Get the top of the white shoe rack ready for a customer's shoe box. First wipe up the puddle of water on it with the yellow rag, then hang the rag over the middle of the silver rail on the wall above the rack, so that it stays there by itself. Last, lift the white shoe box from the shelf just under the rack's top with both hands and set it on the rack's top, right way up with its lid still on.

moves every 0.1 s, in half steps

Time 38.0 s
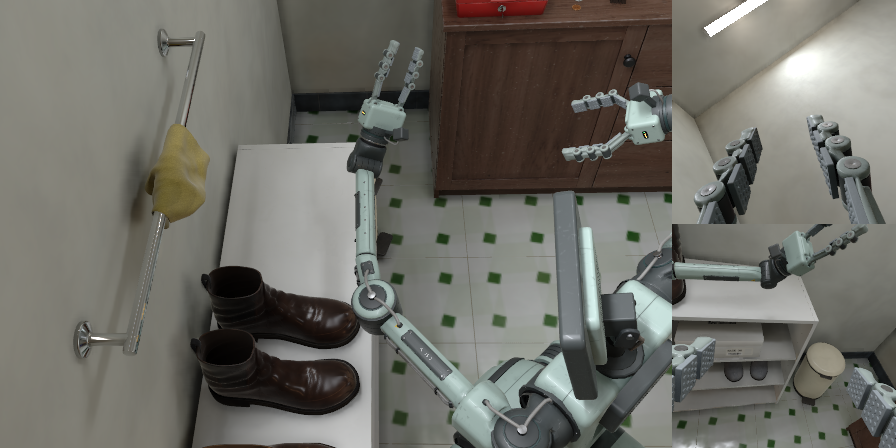C554 R594750478418548529532497595105e691788482 L520743528536421550589545509040e500793412

R500500500500500500460 L523562508506514468500
R500500500500500500460 L524570504507514466500
R499502502500500500460 L521572501505512466500
R494518504494500500460 L516572497503510465500
R486536510487500502462 L513572494503510465500
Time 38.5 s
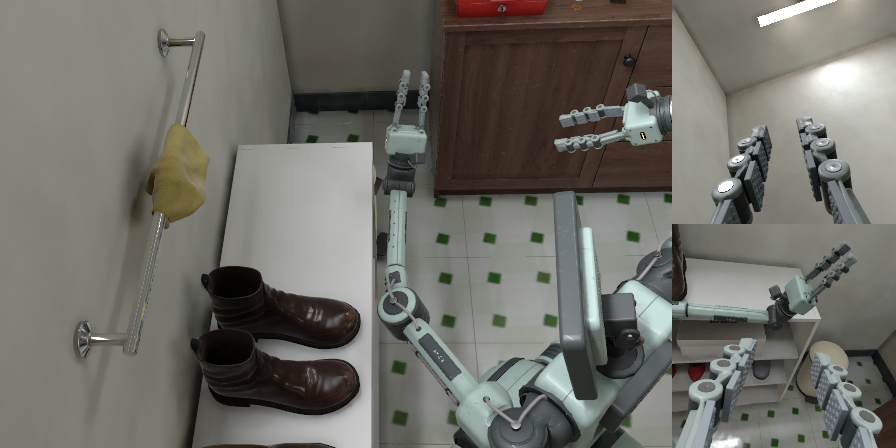C554 R593753479418549528532500595044e689790483 L526762528513411543599514499025e513809417

R478554516481502506500 L510574489503508465500
R475568519477502507500 L505574485503508465500
R470576522476502509500 L500574481504506463500
R467578523475500513500 L499574477502504463500
R465576522474500515500 L497574472501504465500
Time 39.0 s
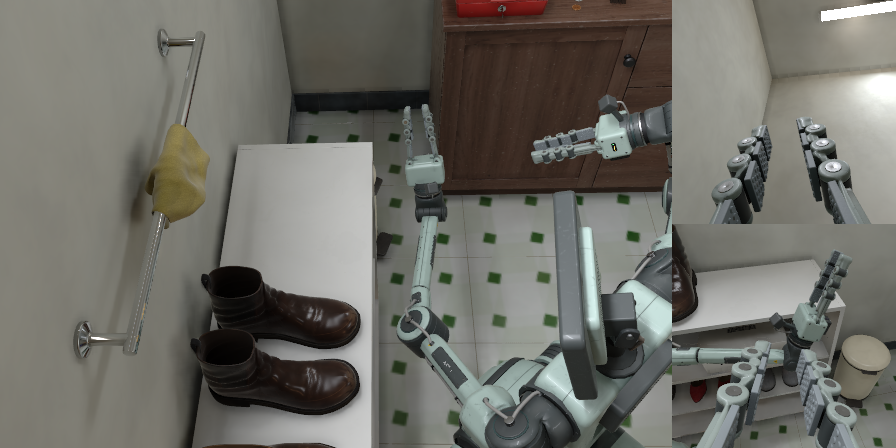C554 R585772484413545517531525592026e671819488 L526783523484410541598479493025e523825415

R461576521476500515500 L492574468501504465500
R460574520476500515500 L487574462501502465500
R460572520476498515500 L485574457502502463500
R458570520476498515500 L482574452499502464500
R455570521477498513500 L480572447499500464500
